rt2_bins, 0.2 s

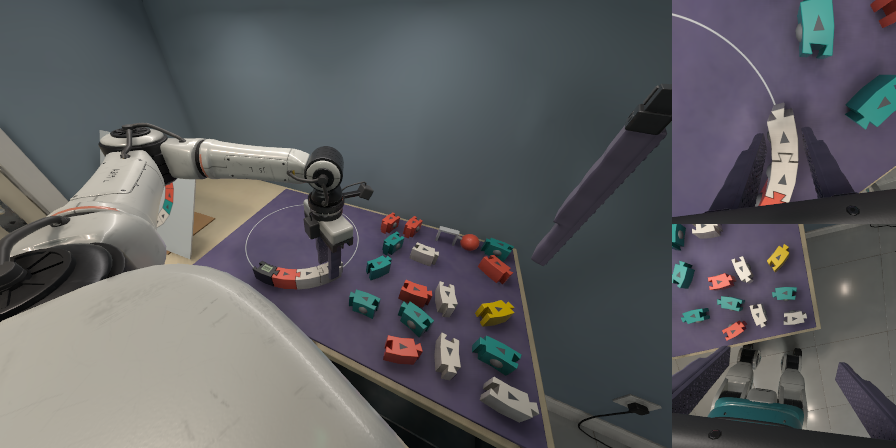R 371 -42 336, 0 0 -100, 0 -100 0, 128. L 363 329 54, 0 0 -100, -24 -97 0, 44. Base. Head 46 40. Camera 129 61 488, 53 55 -64, 72 -70 0

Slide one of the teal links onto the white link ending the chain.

0 128 128 128 128 128 128 0 125 133 141 128 128 132 168 128 128 128 128 128
